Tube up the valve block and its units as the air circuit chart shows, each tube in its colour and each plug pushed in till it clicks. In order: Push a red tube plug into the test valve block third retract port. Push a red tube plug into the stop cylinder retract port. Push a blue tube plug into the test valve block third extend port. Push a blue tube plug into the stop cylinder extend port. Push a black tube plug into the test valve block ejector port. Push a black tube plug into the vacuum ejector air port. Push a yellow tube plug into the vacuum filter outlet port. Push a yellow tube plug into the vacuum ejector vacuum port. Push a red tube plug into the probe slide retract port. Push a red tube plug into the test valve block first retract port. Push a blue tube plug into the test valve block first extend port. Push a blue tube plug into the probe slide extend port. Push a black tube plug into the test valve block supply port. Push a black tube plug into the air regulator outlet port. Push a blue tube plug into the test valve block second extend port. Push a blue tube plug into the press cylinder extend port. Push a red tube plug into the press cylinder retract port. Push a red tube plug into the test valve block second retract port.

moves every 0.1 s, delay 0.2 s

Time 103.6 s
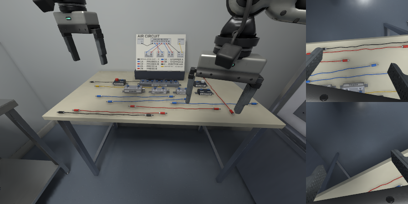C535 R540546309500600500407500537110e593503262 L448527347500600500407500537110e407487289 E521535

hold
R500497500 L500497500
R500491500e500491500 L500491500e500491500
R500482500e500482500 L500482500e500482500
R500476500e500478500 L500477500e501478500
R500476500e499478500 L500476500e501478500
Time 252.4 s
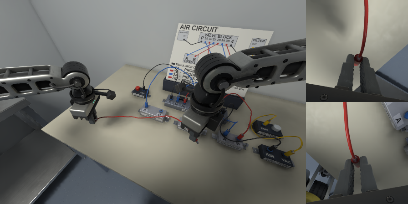C545 R536581297500600500577500564012e606514283 L444596320494600500502501400012e387532280 E500545

R525485545522518513500 L546488512504483476500
R527488546523518511500 L552487515506483476500
R528491545522518509500 L557488517508483476500
R527496543520516507500 L561489519509484477500e513509513
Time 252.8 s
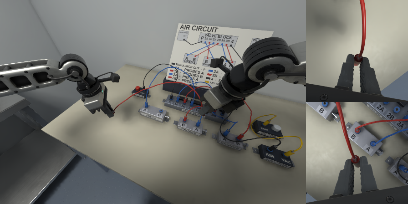C545 R548575317485593534592500539012e620519265 L464590325528596508528500404012e388535281 E500545

R525501539519514505500 L563490519510485479500
R523505534516512504500 L560492519510487482500
R520509531514510503500 L555495518510488485500
R514517527510508502500e498507505 L545500516508491489500
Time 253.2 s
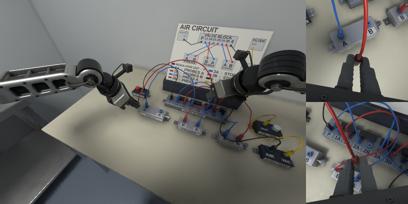C545 R559574334488578562598500518012e624525258 L491586333552580529549500413012e396540289 E500545

R508525522507505501500e495506511 L534505513506494492500
R503530518504503500500 L522510511
R500533515 L514514509502499499500
R498529512 L510513507
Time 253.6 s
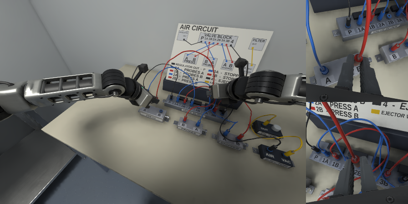C545 R564582343493570571599500510012e624527260 L506587338558570541557500418012e405546294 E500545

R498523508 L507510505
R499513503 L503505503
L501502501500500500500
hold
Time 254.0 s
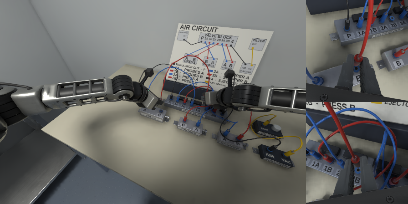C545 R564594348493570571600500509012e621531266 L510592341558570542558500418012e410549295 E500545

hold
hold
R500500500 L500500499
R498504500 L501504497
R496509500 L502508496
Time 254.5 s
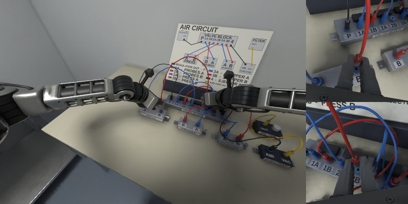C545 R564594348493570571600500509012e621532266 L511592341558570542558500418012e410550296 E500545

R496512500 L503510496
R497512500 L502511497
R498511500 L501511498e501503499
R499510500 L500511499
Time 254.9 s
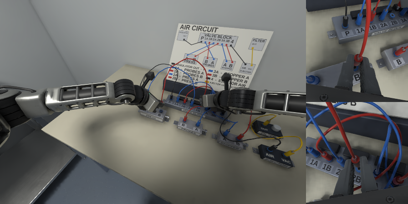C545 R562598348493570571600500509012e619534268 L511596340558570542558500418012e411553295 E500545

R500510500 L500510500
R500509500 L500508500
R500508500 L500507500
R500508500 L500509499
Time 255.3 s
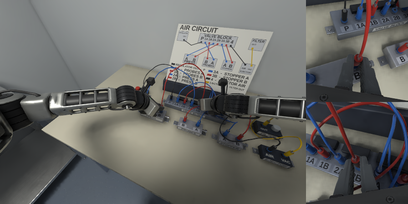C545 R562603348493570571600500509012e619536269 L512601339558570542558500418012e411554295 E500545

R500510499 L500511499499500501500
R500512499498500500500 L499513499498500502500
R501513499497500500500 L499514499497500502500
R501514498496500500500e497498505 L498516499497500503500
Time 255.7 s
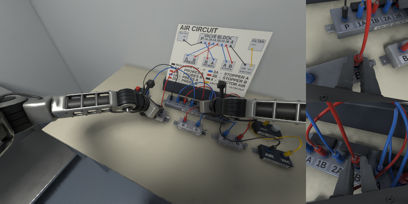C545 R562605348494569572600500509012e619538270 L512602340558569542558501418012e411556295 E500545

R501514498e498498504 L498515498497500503500
Re499500502
R501510498496500500500
hold
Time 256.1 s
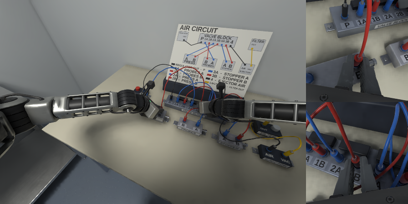C545 R562606348493569572600500509012e618537271 L512604340558569542558501418012e412556295 E500545

hold
R501505499498500500500 L499506499498500502500
R501501500500500500512 L500501500500500501512
R500500500 L500500500500500500500
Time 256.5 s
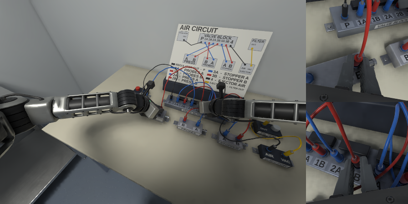C545 R562606348493570572600500509012e618537270 L512603340559569542558501418012e411556294 E500545

R500498500
R500498500
R501498499 L499498499
R501489492 L493489495
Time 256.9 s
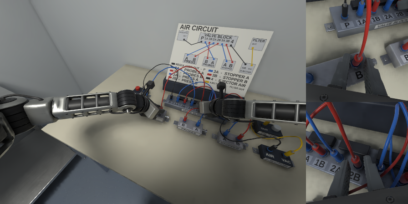C545 R562605348493569572600500509024e618537270 L511603339559569542558501418024e411556294 E500545

R502477484 L487477490e484485496
R502466477499500500500 L481467486e478478494
R503458474498500500500 L478461484499500501500
R503452476495500499500 L478460484498500502500
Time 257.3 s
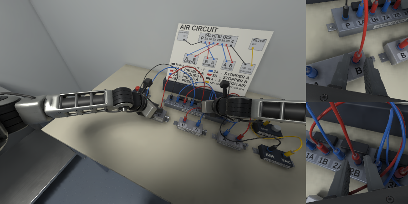C545 R563599343493570571600500509024e622533264 L507596336559569542558501418024e405551292 E500545

R502448479493499499500 L479461485498500503500
R501449481492498499500 L473462486498499503500
R500453482493496499500 L465462486498498502500
R498463483496493499500 L457467487499498501500
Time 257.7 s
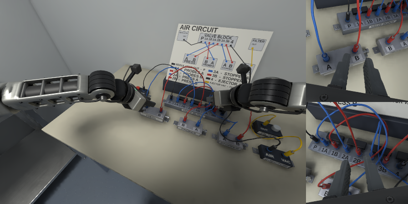C545 R564577333493575566599500510024e626526254 L497579330556572541558501419024e395540287 E500545

R498473485500491500500 L451472488500497501500e465481459
R498477487502488501500 L449474489500495500500
R498478488503485501500 L449474490500494499500
R497478488504481501500 L448474491500493499500
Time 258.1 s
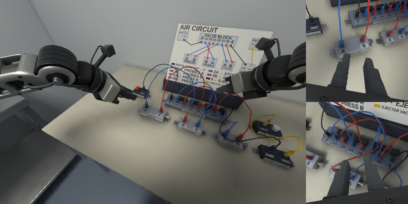C545 R563563326488578562598500519024e627525249 L480566325553573542561501421024e384534276 E500545

R496478487504479502500 L448473491500491499500
R496482488504480502500 L453477492501491499500
R497486489503482502500 L458482493501493499500
R498492492502487502500 L467489495500495499500
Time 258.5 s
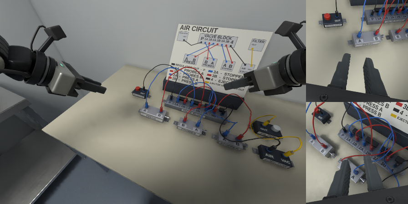C545 R562553320469574560589500545024e629527238 L458555321550572549570500428024e373530253 E500545

R498496495502492501500 L477495496500497500500
R499499497 L488498498
L496500500500499500500
hold
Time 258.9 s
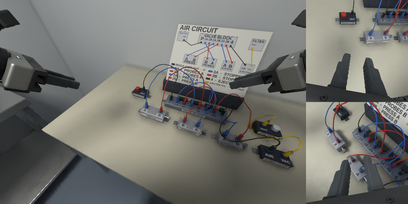C545 R560549316456570555578500563024e630529233 L442549318546571553575500434024e370529237 E500545

hold
L500500500
hold
hold
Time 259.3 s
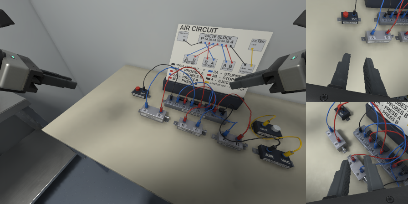C545 R560549316456570555578500563024e630529233 L442549318546571554576500435024e370529237 E500545

hold
hold
hold
hold
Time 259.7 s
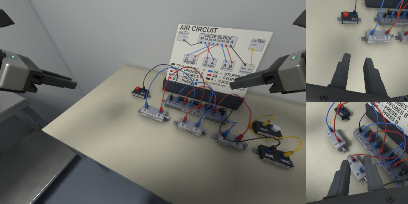C545 R560549316456570555578500563024e630529233 L442549318546571554576500435024e370529237 E500545

hold
hold
hold
hold
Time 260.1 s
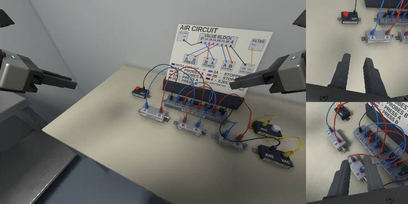C545 R560549316456570555578500563024e630529233 L442549318546571554576500435024e370529237 E500545

done
